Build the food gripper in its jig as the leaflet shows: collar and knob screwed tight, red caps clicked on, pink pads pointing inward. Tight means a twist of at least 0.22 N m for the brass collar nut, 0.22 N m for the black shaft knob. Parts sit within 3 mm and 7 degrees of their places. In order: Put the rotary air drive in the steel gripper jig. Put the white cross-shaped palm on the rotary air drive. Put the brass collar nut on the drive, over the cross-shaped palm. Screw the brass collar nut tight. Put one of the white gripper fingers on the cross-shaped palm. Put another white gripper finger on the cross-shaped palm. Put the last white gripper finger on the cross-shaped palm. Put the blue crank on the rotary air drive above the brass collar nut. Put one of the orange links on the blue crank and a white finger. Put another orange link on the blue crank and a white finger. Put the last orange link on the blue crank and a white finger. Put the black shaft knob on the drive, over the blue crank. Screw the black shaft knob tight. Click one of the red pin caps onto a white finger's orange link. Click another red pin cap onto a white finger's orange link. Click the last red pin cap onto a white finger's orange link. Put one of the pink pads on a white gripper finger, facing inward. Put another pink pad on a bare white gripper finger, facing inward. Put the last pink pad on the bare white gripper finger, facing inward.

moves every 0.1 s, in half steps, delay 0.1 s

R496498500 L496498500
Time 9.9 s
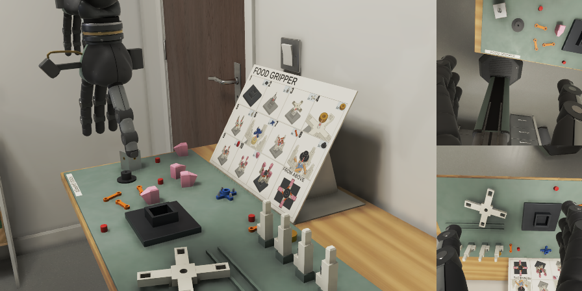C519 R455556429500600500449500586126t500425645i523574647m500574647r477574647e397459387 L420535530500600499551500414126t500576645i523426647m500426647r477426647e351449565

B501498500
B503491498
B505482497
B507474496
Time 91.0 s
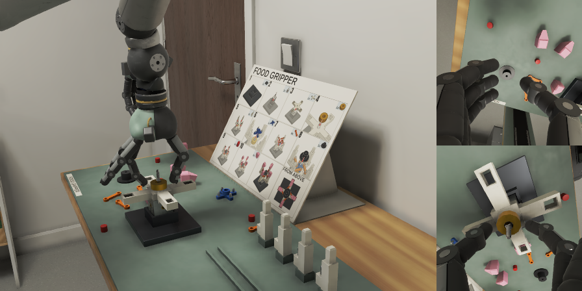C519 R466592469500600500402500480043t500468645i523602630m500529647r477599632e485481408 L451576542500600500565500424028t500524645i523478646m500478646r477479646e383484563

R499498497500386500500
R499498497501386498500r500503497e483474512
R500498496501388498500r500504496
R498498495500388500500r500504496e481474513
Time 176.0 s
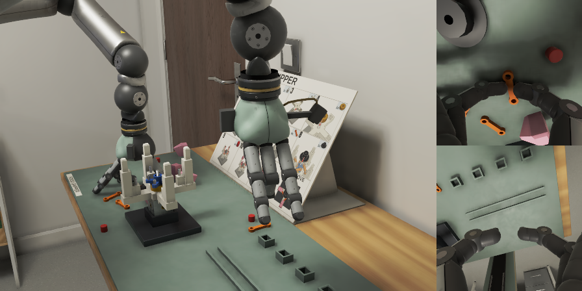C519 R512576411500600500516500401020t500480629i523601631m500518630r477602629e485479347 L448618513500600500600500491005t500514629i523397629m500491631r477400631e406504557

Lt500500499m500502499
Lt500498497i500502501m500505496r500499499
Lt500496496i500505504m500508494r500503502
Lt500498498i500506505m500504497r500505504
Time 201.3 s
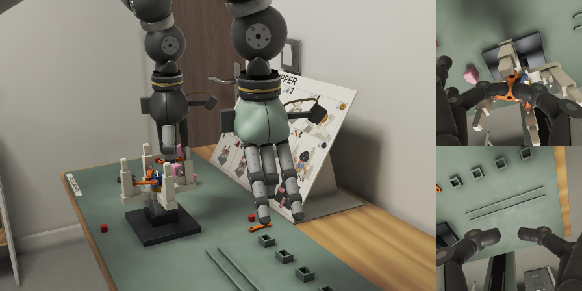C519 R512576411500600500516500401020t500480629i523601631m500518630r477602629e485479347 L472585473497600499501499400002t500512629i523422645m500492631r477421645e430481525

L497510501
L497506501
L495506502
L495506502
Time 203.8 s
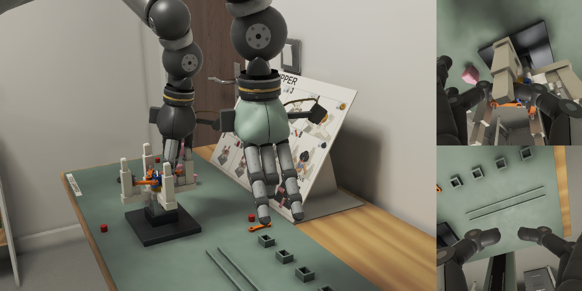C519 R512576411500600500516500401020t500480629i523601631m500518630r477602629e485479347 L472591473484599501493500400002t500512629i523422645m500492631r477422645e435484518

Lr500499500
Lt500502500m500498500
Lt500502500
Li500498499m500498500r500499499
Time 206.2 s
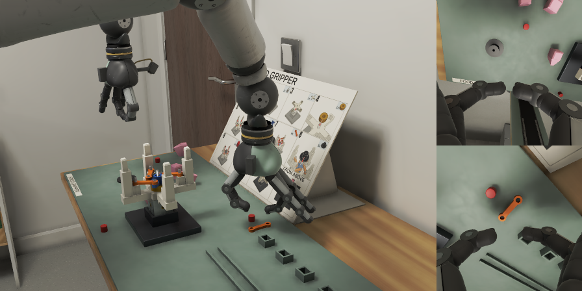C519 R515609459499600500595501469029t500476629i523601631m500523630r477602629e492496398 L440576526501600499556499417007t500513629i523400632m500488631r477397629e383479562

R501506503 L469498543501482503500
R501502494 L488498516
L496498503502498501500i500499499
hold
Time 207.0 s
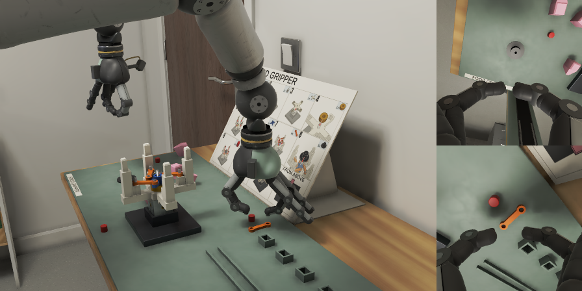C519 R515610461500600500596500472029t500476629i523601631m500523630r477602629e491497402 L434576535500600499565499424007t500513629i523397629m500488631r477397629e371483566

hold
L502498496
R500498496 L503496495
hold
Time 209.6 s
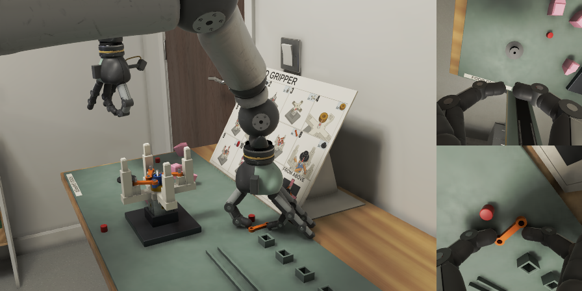C519 R516619461500600500596500473028t500477629i523601631m500522630r477602629e491503404 L434576534500600499565499424007t500513629i523397629m500488631r477397629e371483566

Rm500495500
Rm500495500
hold
Rt500502500m500495500
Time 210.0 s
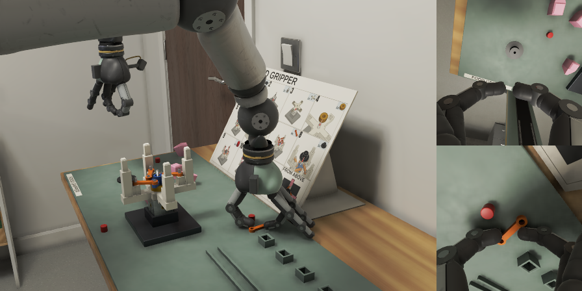C519 R516618461500600500596500473017t500482629i523600631m500517630r477602629e491503404 L434576534500600499565499424007t500513629i523397629m500488631r477397629e371483566

Rt500503500m500495501
Rt500503500
R499498497t500504500m500495500
Rt500504500m500494500
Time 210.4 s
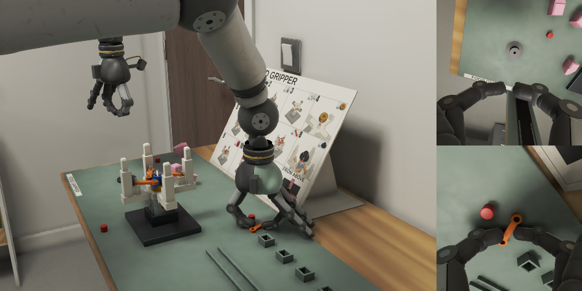C519 R516618461500600500596500473010t500484629i523600631m500512631r477602629e491503404 L434576534500600499565499424007t500513629i523397629m500488631r477397629e371483566

Rt500504500
Rt500500499m500499499
Rt500501498i500501499m500497497
Rt500503497i500498501m500494496r500496503
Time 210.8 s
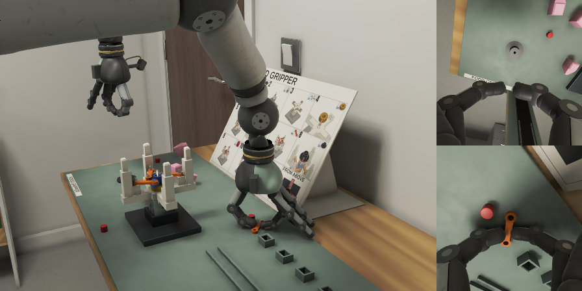C519 R516618461500600500596500473005t500486630i523600631m500509631r477602629e491503404 L434576534500600499565499424007t500513629i523397629m500488631r477397629e371483566

Rt500502498i500497503m500496497r500495504
Rt500503499i500497502m500496499r500495504
R499496497i500499501r500494505
R499478497i500499501m500496499r500494505
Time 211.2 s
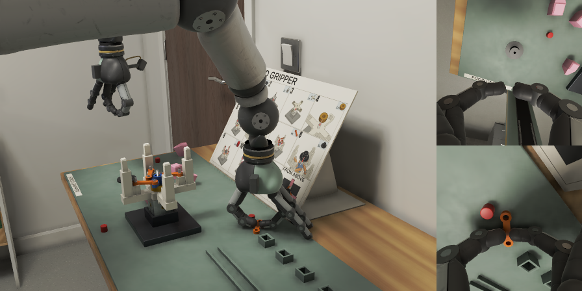C519 R516618461500600500596500473003t500487628i523596635m500508630r477598633e491503404 L434576534500600499565499424007t500513629i523397629m500488631r477397629e371483566

R495454497503498499500t500504499i500496503m500495498r500494505
R475434497503494499500t500505498i500497502m500494497
R451424497500490500500i500497502m500493496r500498501
R432418499500486500500t500506497i500496503m500492495r500498501
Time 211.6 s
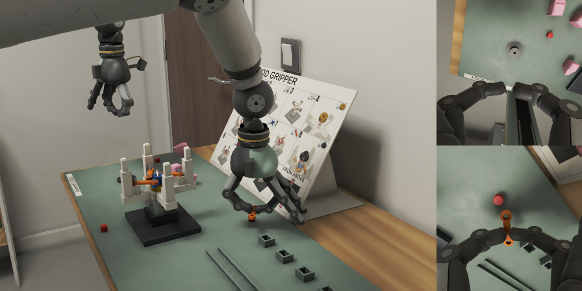C519 R512608461500600501597500476002t500487629i523593637m500508631r477592638e492496401 L434576534500600499565499424007t500513629i523397629m500488631r477397629e371483566

R420416500500484500500i500494504m500491495r500498501
R413416501499484502500
R416420500499484502500i500498501r500502499
R413418501499482502500i500498501
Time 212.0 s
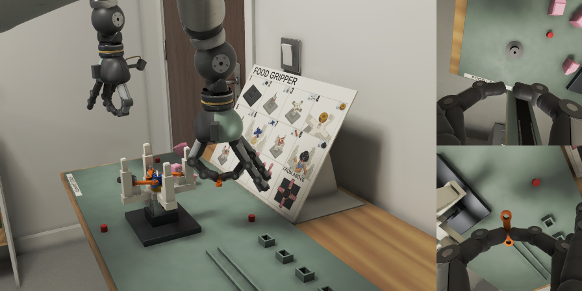C519 R495589462500600501599500488002t500488629i523587641m500508631r477586642e490483396 L434576534500600499565499424007t500513629i523397629m500488631r477397629e371483566

R416424500497484501500i500497501
R420438502497484501500e479456508
R427462501499486502500i500496502e481468511
R445492499499490502500i500495503
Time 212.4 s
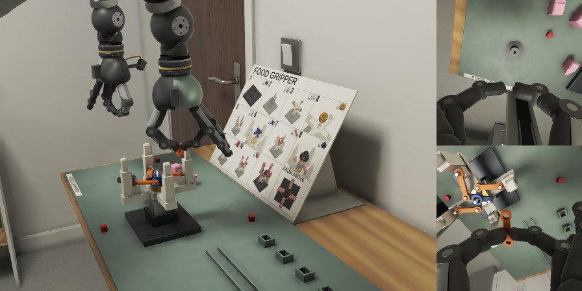C519 R477575463501600501600499501002t500488629i523584642m500508631r477589640e485472395 L434576534500600499565499424007t500513629i523397629m500488631r477397629e371482566

R465516499500492500500
R483532499
R496538498
R499538497501500503500
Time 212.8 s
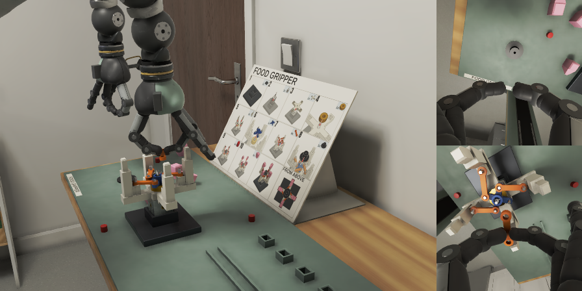C519 R471579463501600500600499505002t500488629i523580645m500507631r477589640e484471398 L434576534500600499565499424007t500513629i523397629m500488631r477397629e371482566

R499530497
R499518497
R499508497
hold
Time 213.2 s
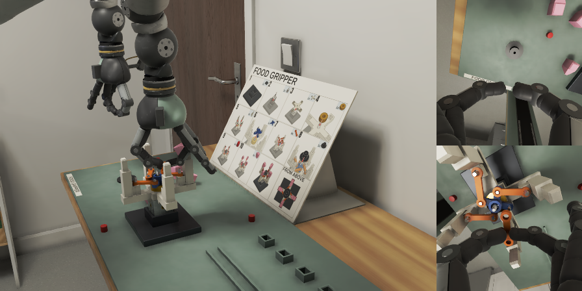C519 R471585463500600501600500505002t500488629i523580645m500507631r477589640e486476400 L434576534500600499565499424007t500513629i523397629m500488631r477397629e371482566

hold
hold
R501508494498510504500
R503514493497516507500
R503514495499512506500
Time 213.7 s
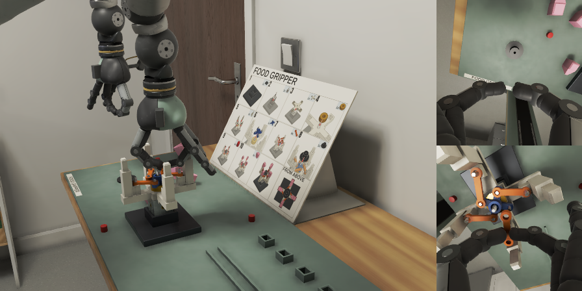C519 R471586463499600500600501502002t500488629i523580645m500507631r477589640e486477400 L434576534500600499565499424007t500513629i523397629m500488631r477397629e371482566

R501508498501504503500
R497508496
R497506496 L497498496
R499506497
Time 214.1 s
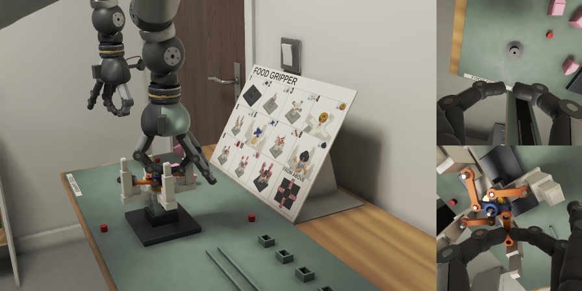C519 R471588462495600500600505497002t500488629i523580645m500507631r477589640e487479399 L434576534500600499565499424007t500513629i523397629m500488631r477397629e371482566

hold
R499500497
R499500497
hold
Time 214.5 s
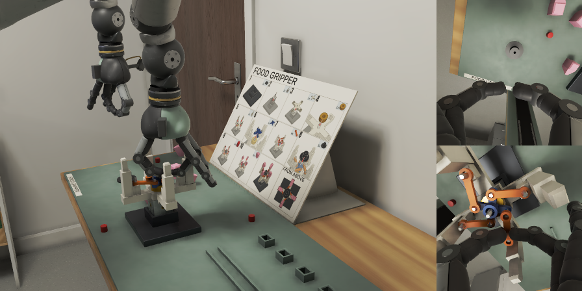C519 R471590462496600500600504497002t500488629i523580645m500507631r477589640e488480400 L434576534500600499565499424007t500513629i523397629m500488631r477397629e371483566

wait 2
R499498497501500503500
R499500497500500504500
R499504497500500504500
R499506497
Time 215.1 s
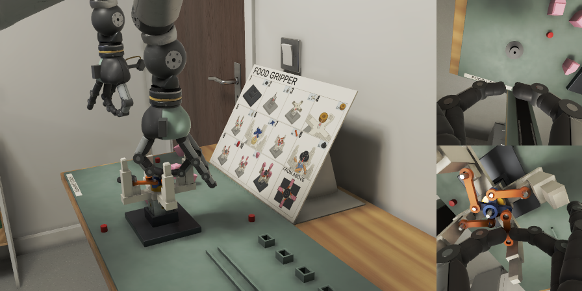C519 R471590462494600500600506497002t500488629i523580645m500507631r477589640e488481399 L434576534500600499565499424007t500513629i523397629m500488631r477397629e371483566

R499508497
R498508499
hold
R499500497
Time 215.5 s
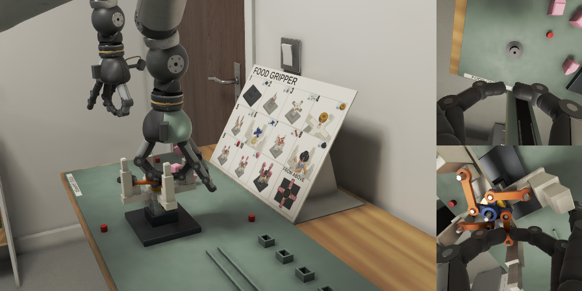C519 R471592463493600500600507497002t500488629i523580645m500507631r477589640e488482399 L434576534500600499565499424007t500513629i523397629m500488631r477397629e371483566

hold
hold
Rt500503498m500496498
Rt500500499m500499500
Rt500499500m500501500
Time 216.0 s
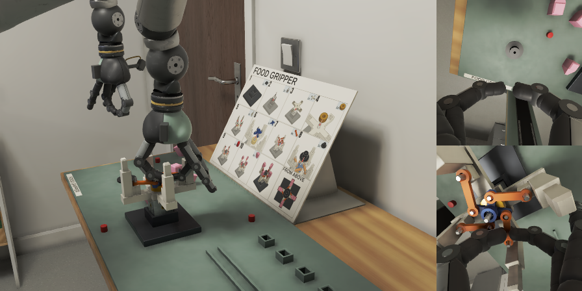C519 R471592463493600500600507497002t500488629i523580645m500508631r477589640e488482400 L434576534500600499565499424007t500513629i523397629m500488631r477397629e371483566

hold
Rt500498500m500502500
Rt500498500i500510495m500504500r500506496
Rt500499500i500513492
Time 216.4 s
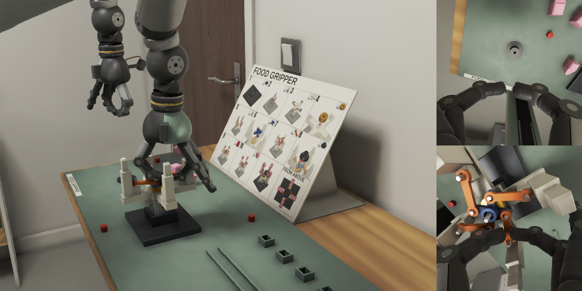C519 R471592463493600500600507497005t500486629i523580645m500509631r477589640e488482400 L434576534500600499565499424007t500513629i523397629m500488631r477397629e371483566

Ri500512493r500511492
Ri500512491
Ri500512490r500507494
Ri500509492r500507494
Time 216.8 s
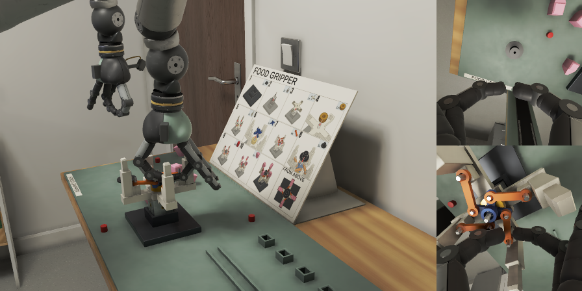C519 R471592463493600500600507497008t500486629i523594637m500512631r477597634e488482400 L434576534500600499565499424007t500513629i523397629m500488631r477397629e371483566

Ri500507494r500504497
Rt500501500i500507494r500504496
Rr500503498 Lt500503502i500501501m500498502r500501501
Ri500503497 Lt500515513i500508507m500485512r500508507
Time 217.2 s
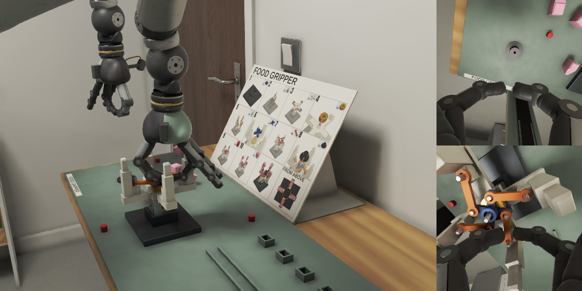C519 R471592463493600500600507497008t500486629i523601630m500512631r477601631e488482400 L434576534500600499565499424007t500513629i523397629m500488631r477397629e371483566

Lt500538519i500518513m500462518r500518513
Lt500551516i500525516m500448514r500524515
Lt500548506i500522512m500453505r500522512
Lt500532499i500514507
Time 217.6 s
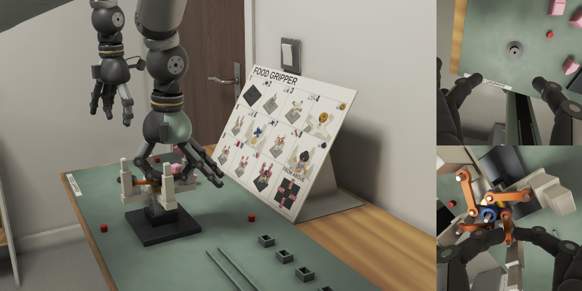C519 R471592463493600500600507497008t500486629i523603629m500512631r477602630e488482400 L434576534500600499565499424084t500549649i523416642m500447650r477416642e371483566

Lt500519496m500486497r500507503
hold
hold
R499474497 L500506496500484500500t500498499i500504500m500503500r500504500
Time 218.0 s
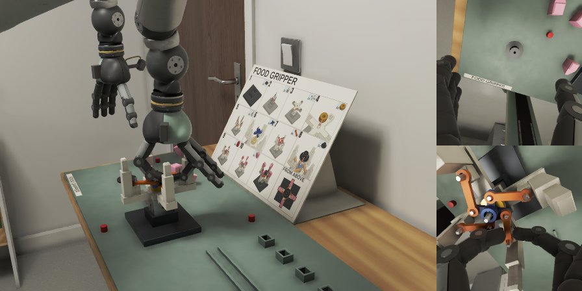C519 R471592463493600500600507497008t500487629i523603629m500512631r477601630e488482400 L434576534500600499565499424126t500574646i523426647m500427647r477426647e371483566

R500450496 L500514496502466501500t500494499i500507500m500507500r500507500
R500438496 L501524494502446501500t500491500i500510500m500510500r500510500
R502438492499504497500 L502530492501430498500t500490500i500511500m500511500r500510500e515512501
R516450476500518491500 L500534491501424498500t500491500i500511500m500511500r500511500
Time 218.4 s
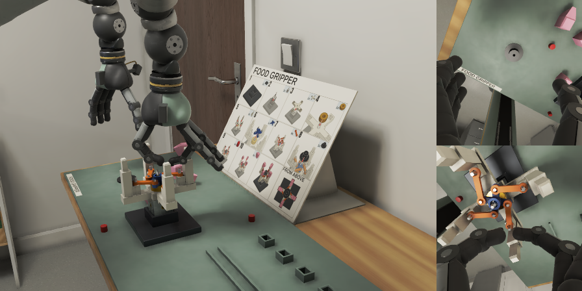C519 R471581462493600500600507497008t500487629i523603629m500512631r477601630e487477397 L435580533500600499585500448115t500568645i523434647m500435647r477434647e373484566

R532464455500534487500 L499536493501420498500t500492500i500511500m500511500r500511500
R552482427500552491500 L502536492502420501500t500494500i500511500m500511500r500511500
R569494409499566497500e511504410 L502534490502420501500t500494500i500511500m500511500r500511500
R577500402500572500500e508510404 L502534490501420498500t500494500i500511500m500511500r500511500
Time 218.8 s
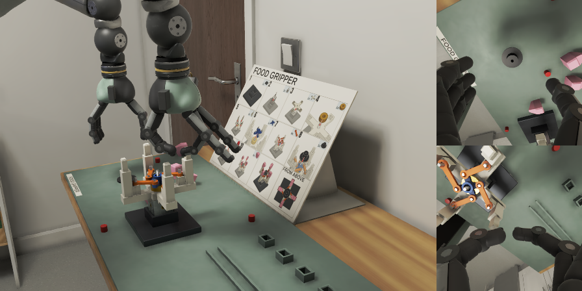C519 R480575451500600500594500466008t500487629i523603629m500512631r477601630e487472386 L435589533500600500600500507093t500559646i523447647m500448647r477447647e376489566

R575500401500572500500 L502534492501422498500t500492500i500511500m500511500r500511500
R575500402500574500500 L498534495500420500500t500491500i500511500m500511500r500511500e519516498
R574500404498574499500 L500534496500422500500t500490500i500511500m500512500r500512500
R574500404498572499500 L501536494503422499500t500490500i500512500m500512500r500512500
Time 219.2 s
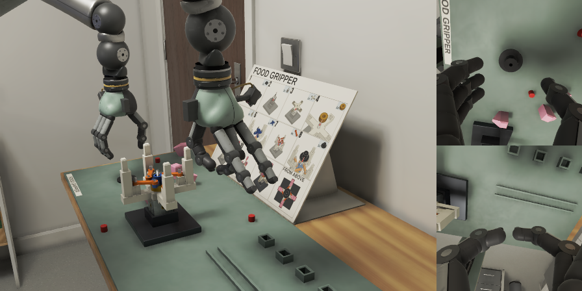C519 R497575429500600501561501421008t500487629i523603629m500512631r477601630e488476363 L436597531500600499578501563073t500551646i523460647m500461647r477460647e379493567

R569498411498566499500 L501534494503426499500t500490500i500511500m500511500r500511500
R552498432498552499500 L501528494501440498500t500490499i500505499m500505499r500505499
R532500455500534500500e493504477 L499524497500458500500t500491499i500505499m500504499r500505499
R512498479500516500500e497500492 L496514498500480500500t500490500m500502500r500503500
